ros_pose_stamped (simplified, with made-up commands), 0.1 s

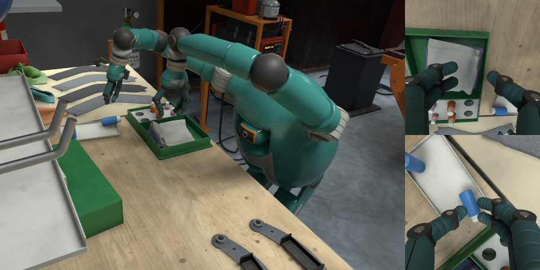R 519 -387 113, 21 -19 -96, -74 -68 -3, 13, tips 0 -16 145, 12 14 146, -12 14 146. L 426 -126 154, 8 -7 -99, 99 -12 9, 39, tips 0 29 145, 12 -28 146, -12 -28 146. Base. Camera 978 697 654, -56 -66 -51, -79 61 7
right_pose: {position: {x: 0.5193, y: -0.3869, z: 0.1126}, orientation: {x: 0.906, y: -0.400, z: 0.133, w: 0.044}}
right_gripper: {position: 0.0130}
right_thumb: {thumb_x: 0.0000, thumb_y: -0.0158, thumb_z: 0.1452}
right_index: {index_x: 0.0115, index_y: 0.0144, index_z: 0.1465}
right_middle: {middle_x: -0.0115, middle_y: 0.0143, middle_z: 0.1465}
left_pose: {position: {x: 0.4265, y: -0.1265, z: 0.1544}, orientation: {x: 0.749, y: 0.661, z: 0.009, w: 0.052}}
left_gripper: {position: 0.0395}
left_thumb: {thumb_x: 0.0000, thumb_y: 0.0289, thumb_z: 0.1455}
left_index: {index_x: 0.0115, index_y: -0.0278, index_z: 0.1464}
left_middle: {middle_x: -0.0115, middle_y: -0.0276, middle_z: 0.1464}
base: {forward: 0.0000, left: 0.0000, turn_left: 0.000}

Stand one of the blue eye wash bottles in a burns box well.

right_pose: {position: {x: 0.5182, y: -0.3846, z: 0.1048}, orientation: {x: 0.913, y: -0.370, z: 0.164, w: 0.049}}
right_gripper: {position: 0.0223}
right_thumb: {thumb_x: 0.0000, thumb_y: -0.0202, thumb_z: 0.1452}
right_index: {index_x: 0.0115, index_y: 0.0194, index_z: 0.1465}
right_middle: {middle_x: -0.0115, middle_y: 0.0194, middle_z: 0.1465}
left_pose: {position: {x: 0.4266, y: -0.1265, z: 0.1543}, orientation: {x: 0.749, y: 0.661, z: 0.010, w: 0.052}}
left_gripper: {position: 0.0393}
left_thumb: {thumb_x: 0.0000, thumb_y: 0.0282, thumb_z: 0.1454}
left_index: {index_x: 0.0115, index_y: -0.0273, index_z: 0.1463}
left_middle: {middle_x: -0.0115, middle_y: -0.0277, middle_z: 0.1463}
